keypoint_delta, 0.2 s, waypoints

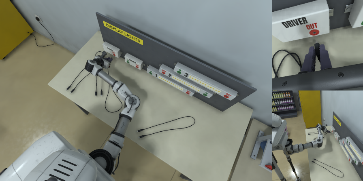R -207 1056 725, 40 64 66, 85 0 -52, 12. Base. Camera 1116, -1 91 41, 100 1 0

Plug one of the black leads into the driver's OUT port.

R513497525509500493489500505 B500501500
